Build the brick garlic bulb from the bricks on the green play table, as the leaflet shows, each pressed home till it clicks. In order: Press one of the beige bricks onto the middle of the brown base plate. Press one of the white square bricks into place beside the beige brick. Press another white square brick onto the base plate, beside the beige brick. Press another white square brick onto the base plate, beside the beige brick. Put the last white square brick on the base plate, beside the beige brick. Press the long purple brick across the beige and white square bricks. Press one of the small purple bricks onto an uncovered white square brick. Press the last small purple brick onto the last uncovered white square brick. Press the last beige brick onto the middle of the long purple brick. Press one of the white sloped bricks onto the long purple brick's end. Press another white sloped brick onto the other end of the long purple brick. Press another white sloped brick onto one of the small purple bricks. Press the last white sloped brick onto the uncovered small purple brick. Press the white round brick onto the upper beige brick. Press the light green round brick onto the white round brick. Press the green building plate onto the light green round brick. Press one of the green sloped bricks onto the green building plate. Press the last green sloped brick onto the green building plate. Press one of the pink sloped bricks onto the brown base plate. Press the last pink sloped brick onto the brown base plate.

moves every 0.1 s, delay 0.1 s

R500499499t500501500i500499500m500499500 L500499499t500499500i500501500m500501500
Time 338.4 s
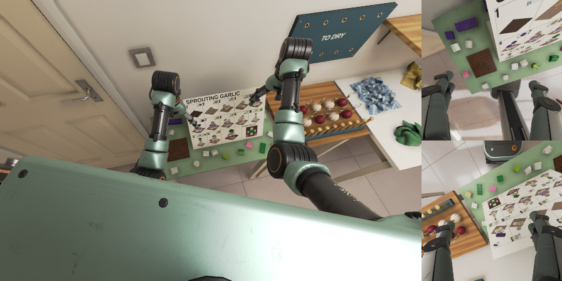C565 R562638359500600500402500519126t500425646i512574647m488574647e554604283 L467655346500600500598500481126t500575645i512426647m488426647e453623272

R500499499500511500500t500509500i500491500m500491500 L500503499t500491500i500509500m500509500
R500500499500528500500t500512500i500488500m500488500 L500509499t500488500i500512500m500512500
R500500498500539500500t500511500i500489500m500489500 L500513499t500489500i500511500m500511500
R500500498500541500500t500508499i500490499m500490499 L500513498t500492500i500511500m500511500
R500500498500542500500t500507500i500489500m500489500 L500510498t500493500i500511500m500511500
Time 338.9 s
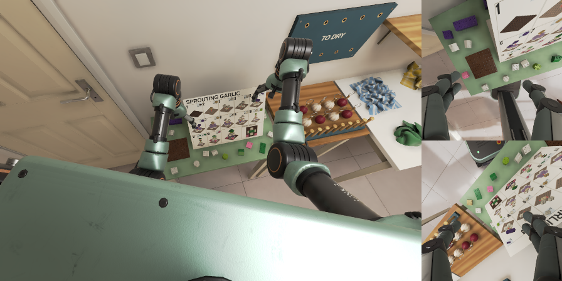C565 R562638359500600500418500558107t500437646i512561647m488561647e554604283 L467659346500600500598500481107t500563646i512438647m488438647e453624271

R500500499500541500500t500506500i500489500m500489500 Lt500494500i500511500m500511500
R500501499501542500500t500506500i500488500m500488500 Lt500494500i500511500m500511500
R500501499501542500500t500507500i500489500m500489500 Lt500494500i500511500m500511500
R500500498500531500500t500508500i500489500m500489500 Lt500493500i500511500m500511500
R500499499500514500500t500508500i500488500m500488500 Lt500492500i500511500m500511500
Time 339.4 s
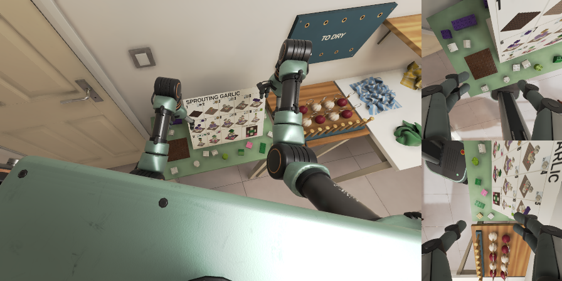C565 R562639359500600500480500598080t500447646i512545647m488545647e554604283 L467661346500600500598500481081t500554646i512455647m488455647e453624270

Rt500509500i500488500m500488500 Lt500491500i500512500m500512500
Rt500509500i500494500m500494500 Lt500491500i500511500m500511500
Rt500509500i500495500m500495500 Lt500491500i500505500m500505500
Rt500510500i500496500m500496500 Lt500491500i500504500m500504500
R500499498t500500499i500498500m500498500 Lt500489500
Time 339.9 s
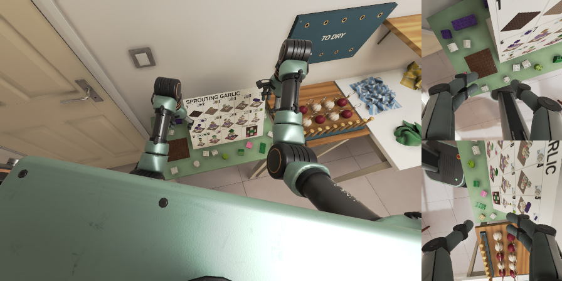C565 R562639359500600500487500599056t500460646i512533647m488533647e554604283 L467661346500600500598500481055t500541646i512468647m488468647e453624270

R500498497t500509498i500490498m500490498 L500498499t500492498i500509498m500509498
Rt500504500i500499500m500499500 Lt500497500i500501500m500501500
Lt500498500i500499500m500499500
Rt500503500i500499500m500499500
Rt500502500i500502500m500502500
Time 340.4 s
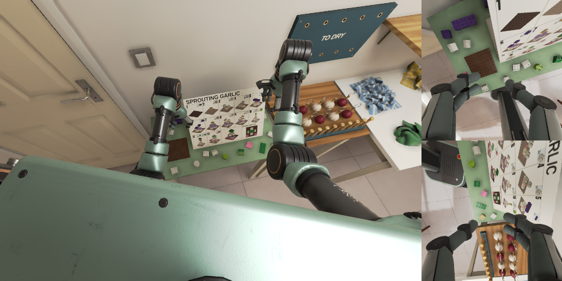C565 R562639359500600500486500599044t500467645i512529647m488529647e554604283 L467661346500600500598500481044t500532646i512471647m488471647e453624271

B500500501
B499501507
L500499498 B497503517
B495506529
L498499498 B494508540
B492510551
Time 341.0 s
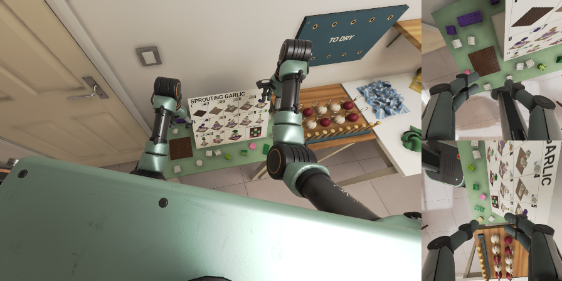C565 R562639359500600500486500599044t500469645i512530646m488530646e553604282 L466661346500600500598500481044t500531646i512470647m488470647e452624270

B491511559
B489512567
B488513572
B488514577
B488514579
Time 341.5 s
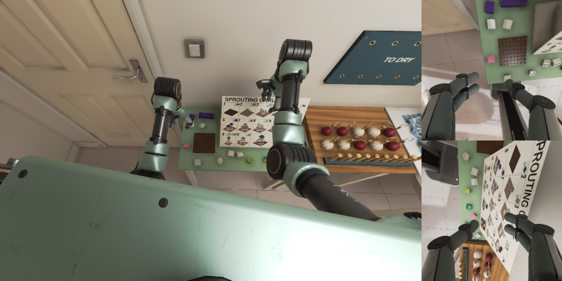C565 R562639358500600500486500599044t500469645i512530646m488530646e553604282 L467661346500600500598500481044t500531646i512470647m488470647e453624270

B487514579
B487514579
B488513573
B489513569
B490512563
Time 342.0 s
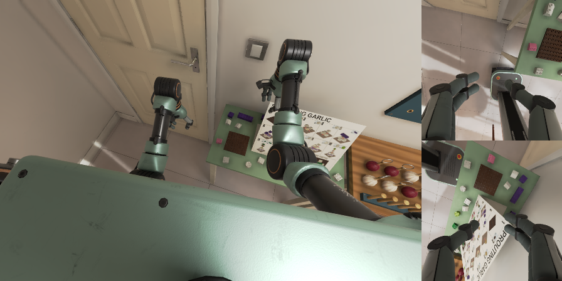C565 R562639359500600500486500599044t500469645i512530646m488530646e554604283 L467661346500600500598500481044t500531646i512470647m488470647e453624270

B491510555
B493508545
B495507535
B497505524
B498502511
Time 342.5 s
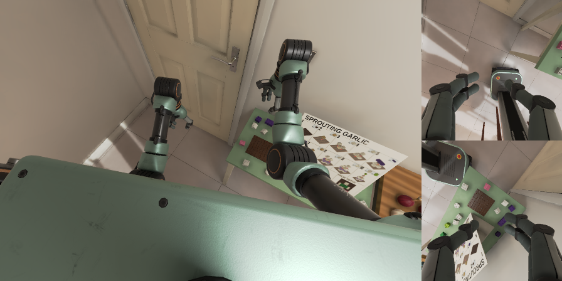C565 R563638359500600500486500599044t500469645i512530646m488530646e554604283 L467661346500600500598500481044t500531646i512470647m488470647e453624271

hold
hold
hold
hold
hold
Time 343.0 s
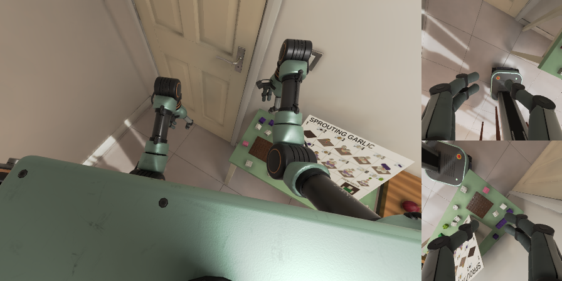C565 R562639359500600500486500599044t500469645i512530646m488530646e553604283 L467661346500600500598500481044t500531646i512470647m488470647e452624270

hold
R500502499e501502501 L500502499e500503502
R501509499e501509501 L501509499e500510502
R501518499e501517501 L501517499e500517502
R500524499e501521500 L500523499e500521501
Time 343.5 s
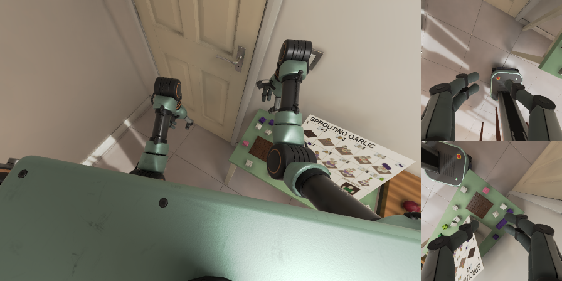C565 R562639359500600500486500599044t500469645i512530646m488530646e554604283 L467661346500600500598500481044t500531646i512470647m488470647e453624271

R500525499e501521500 L499525499e499521500
R500522498e501520500 L499523499e499521501
R500518498e500519501 L500519499e500520502
R500513499e500518503 L501513499e501519503
R500506499e500511503 Le501513503
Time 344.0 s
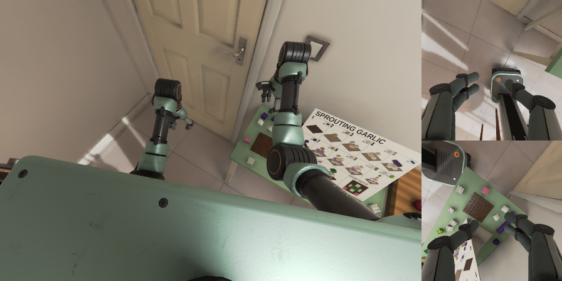C565 R562640359500600500486500599044t500469645i512530646m488530646e554605282 L467663346500600500598500481044t500531646i512470647m488470647e453624270

L500500499
hold
hold
hold
R508505491
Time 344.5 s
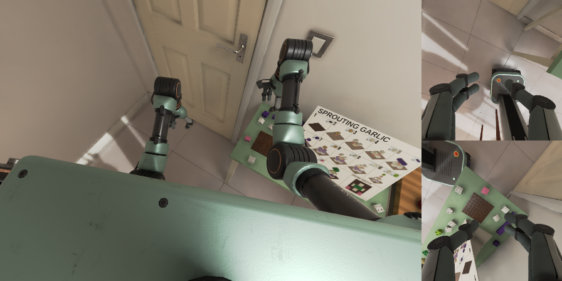C565 R562638359500600500486500599044t500469645i512530646m488530646e554604283 L467661346500600500598500481044t500531646i512470647m488470647e453624270

R518511483
R528516474
R534519469501500501500
R539523463501500502500
R542524461502500502500
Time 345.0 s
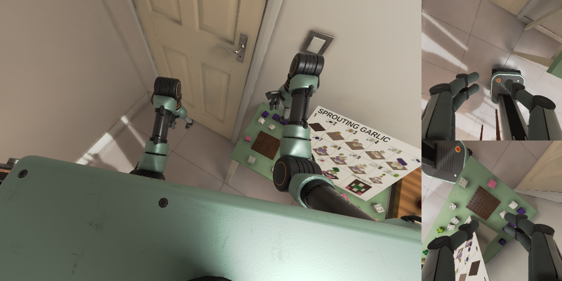C565 R573645349500600501486499599044t500469645i512530646m488530646e561612274 L467661346500600500598500481044t500531646i512470647m488470647e453624270

R545524459502500502500
R545522459502500503500
R545520460502499503500
R546520459502500503500
R546518459502500503500
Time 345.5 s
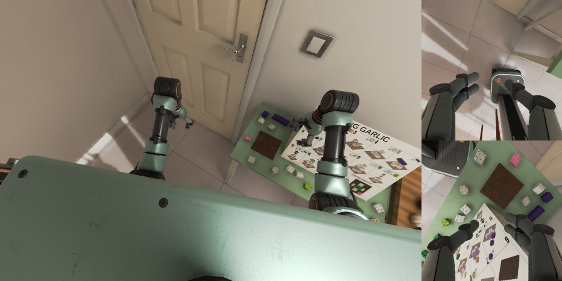C565 R596658328495600505486495599044t500469645i512530646m488530646e585620250 L467661346500600500598500481044t500531646i512470647m488470647e453624271

R547516459
R546514460501500501500
R546514460501500501500
R547514458
R546514457
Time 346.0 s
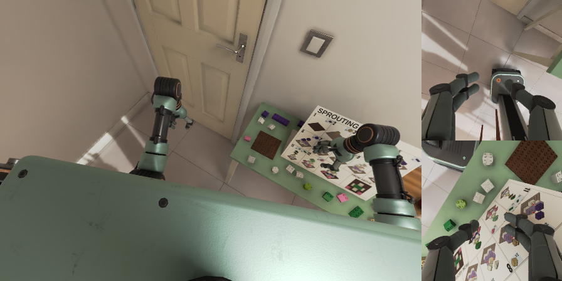C565 R621667307492599507486492599044t500469645i512530646m488530646e612608224 L467661346500600500598500481044t500531646i512470647m488470647e452624271

R544513458499499499500
R543513457498499498500
R543514456498500497500
R543515454498500497500
R541514454498500497500
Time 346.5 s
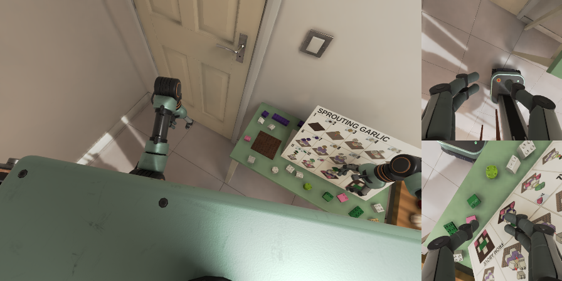C565 R646675284494600505485494599044t500469645i512530646m488530646e627589210 L467661346500600500598500481044t500531646i512470647m488470647e452624271

R540514454497500497500
R540515454497500497500
R539516455498500497500
R534514460
R530513464499500498500
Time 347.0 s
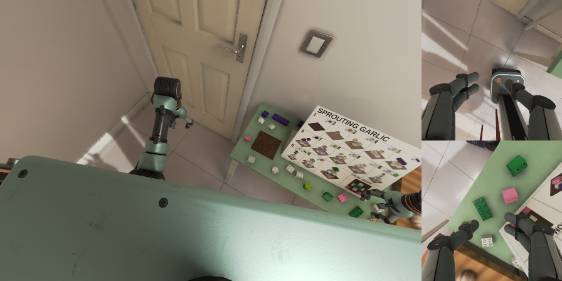C565 R668684260498600501485499599044t500469645i512530646m488530646e630581206 L467661347500600500598500481044t500531646i512470647m488470647e452624271

R524512471
R516511480
R508506489
R501501496
hold
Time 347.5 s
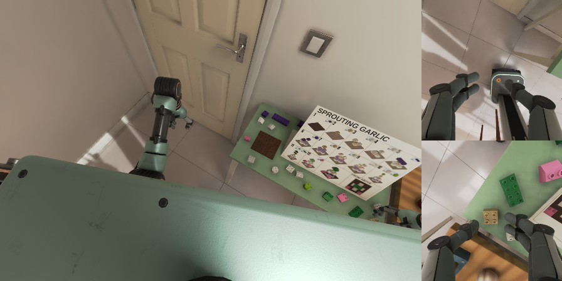C565 R680690247500600500485500599044t500469645i512530646m488530646e627586208 L466661347500600500598500481044t500531646i512470647m488470647e452624271

hold
hold
hold
R499498500
R498498501
hold
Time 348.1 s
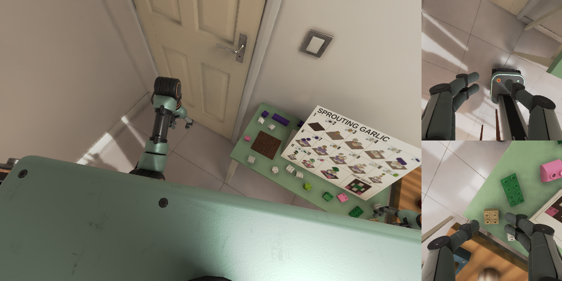C565 R680690247500600500485500599044t500469645i512530646m488530646e627586207 L466661347500600500598500481044t500531646i512470647m488470647e452624271

hold
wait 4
R501501498
R502505497
R501509497
R499512498
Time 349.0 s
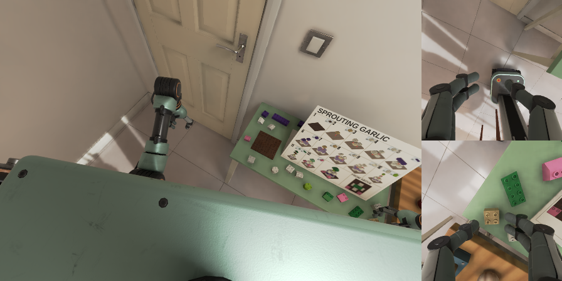C565 R680692247500600500485500599044t500469645i512530646m488530646e627588209 L467661347500600500598500481044t500531646i512470647m488470647e452624271

R499513499
R499511500
R498508500
R498505499
hold
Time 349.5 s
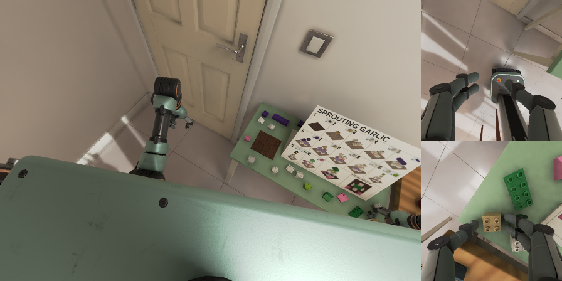C565 R680698246500600500485500599044t500469645i512530646m488530646e624594213 L467661346500600500598500481044t500531646i512470647m488470647e452624271

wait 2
Rt500505500i500495500m500495500
hold
Ri500495500m500495500
Rt500504500i500495500m500495500
Rt500504500i500495500m500495500
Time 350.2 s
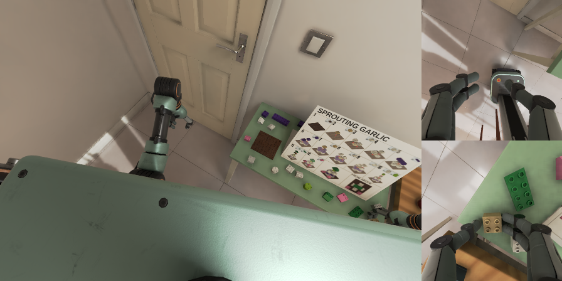C565 R680699246500600500485500599035t500473645i512526646m488526646e623595214 L467661347500600500598500481044t500531646i512470647m488470647e452624271

Rt500504500i500495500m500495500
R499499500t500502500i500495500m500495500
Rt500506499i500496499m500496499
Rt500519493i500487495m500487495
Rt500531485i500478491m500478491
R497493501t500532483i500476489m500476489
R492483506t500532483i500475489m500475489
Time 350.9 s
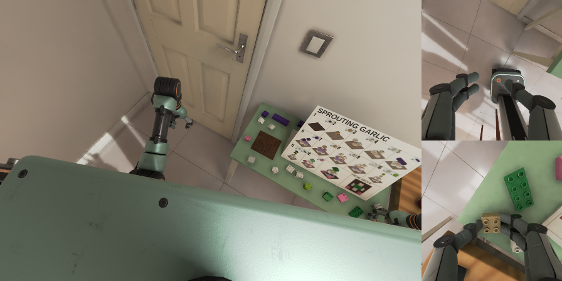C565 R680699246500600500485500599026t500478645i512521646m488521646e623595214 L467661347500600500598500481044t500531646i512470647m488470647e452624271

R483476513500498499500t500531484i500474489m500474489
R472473521499495499500
R463474528498489499500
R457475534497482498500
R452478536495476498500
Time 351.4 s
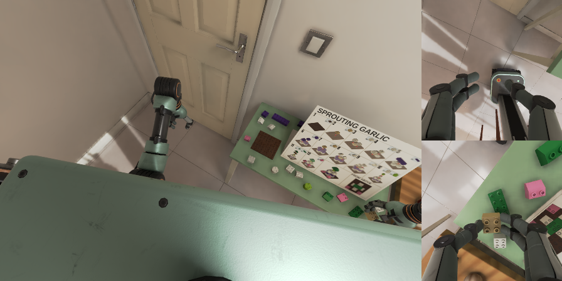C565 R670688256502600498477502597025t500479644i512521646m488521646e628584205 L467661347500600500598500481044t500531646i512470647m488470647e452624272

R448483535494473498500
R447487534494471499500
R445491533494468500500 L499499499
R443495532494466501500
R443499529494466502500
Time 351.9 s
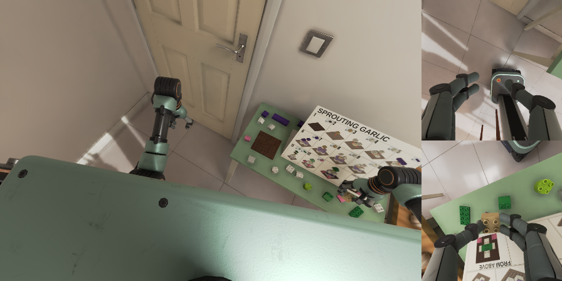C565 R643680274508599490432513573022t500481643i512519646m488519646e622594207 L467661347500600500598500481044t500531646i512470647m488470647e452624271

R443502528495465503500t500528486
R443504528496464504500
R442505530496463505500
R444505532497463506500
R450504535499464507500
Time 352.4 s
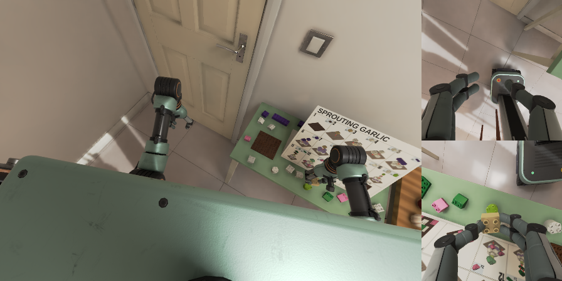C565 R612681290509599488402511514022t500481643i512519646m488519646e595619219 L467661347500600500598500481044t500531646i512470647m488470647e453624271

R453504540501465507500
R457503545502465507500
R462503550503466507500
R469502553503468506500
R474503555503471505500
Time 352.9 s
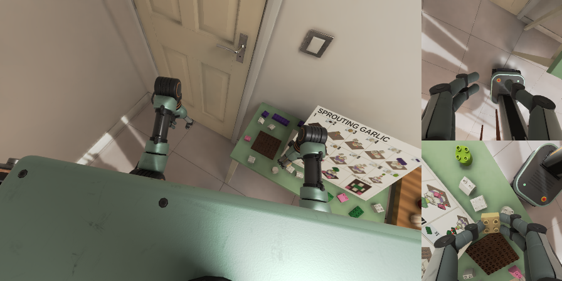C565 R589684313503600493413499451022t500481643i512519646m488519646e571626239 L467661346500600500598500481044t500531646i512470647m488470647e453624271

R479505553503474504500
R483510546503478502500
R486515535502483501500
R491519521501488501500
R496515510501493501500
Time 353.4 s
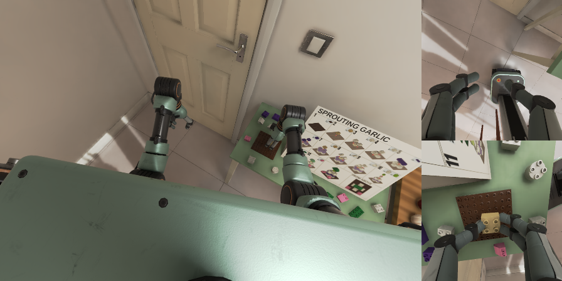C565 R578689339499600497442497418022t500481643i512519646m488519646e565619263 L467661346500600500598500481044t500531646i512470647m488470647e453624270

R499507502
hold
R500499498501500500500
hold
R500499499
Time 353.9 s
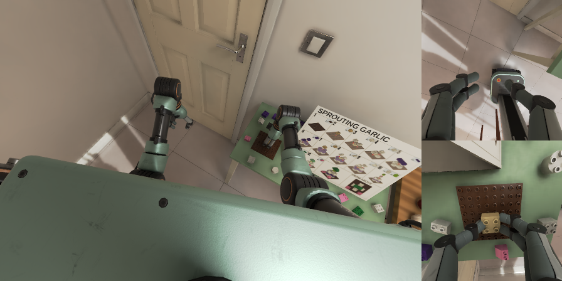C565 R576693342498600498448497415022t500481643i512519646m488519646e565617266 L467661346500600500598500481044t500531646i512470647m488470647e453624271

hold
hold
R501500499t500527487
hold
hold
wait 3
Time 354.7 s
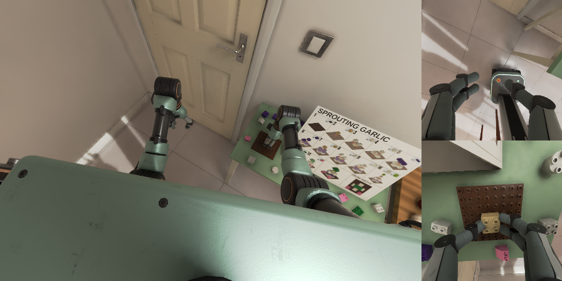C565 R577694342498600498448497415022t500481644i512519646m488519646e565617266 L467661346500600500598500481044t500531646i512470647m488470647e453624271

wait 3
R500502498499500500500
R500504497498500500500
R500504498
R500504499
R500503499
R500502499
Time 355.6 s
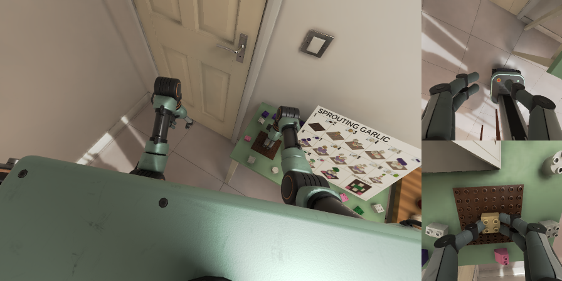C565 R577696341498600496448495415022t500481644i512519646m488519646e565616267 L467661346500600500598500481044t500531646i512470647m488470647e453624271

hold
hold
hold
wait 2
R499505498
R499509498
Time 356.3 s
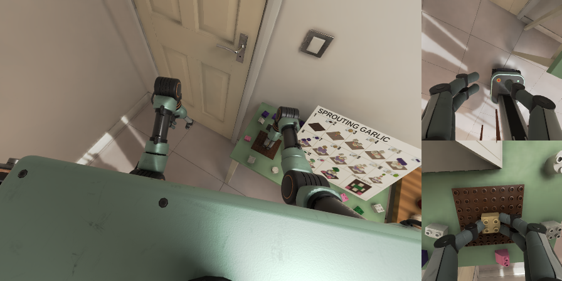C565 R577696341498600496448496415022t500480644i512519646m488519646e565616268 L467661346500600500598500481044t500531646i512470647m488470647e453624271

R499512498
R499512498499500500500
R499513497t500530485i500476490
hold
hold
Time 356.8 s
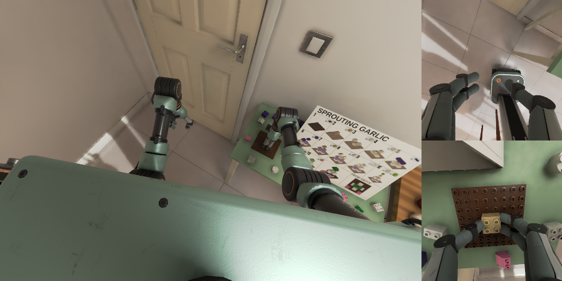C564 R578698343499600496448496415023t500480644i512520646m488520646e566615271 L467661347500600500598500481044t500531646i512470647m488470647e453624272

R499511496
R499506496
R498501496
R498500496
hold
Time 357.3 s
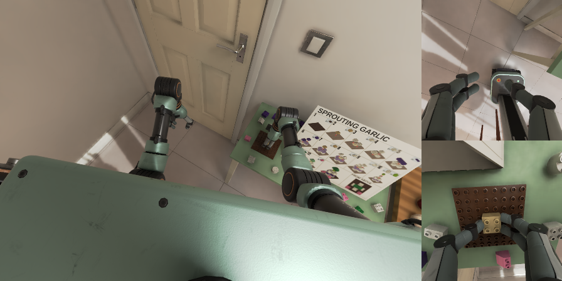C565 R577697342499600496448496415024t500480644i512521646m488521646e566615269 L467661347500600500598500481044t500531646i512470647m488470647e453624271

hold
Rt500524490i500480493m500480493
Rt500508497i500493498m500493498
Rt500499500i500501500m500501500
Rt500498500i500502500m500502500
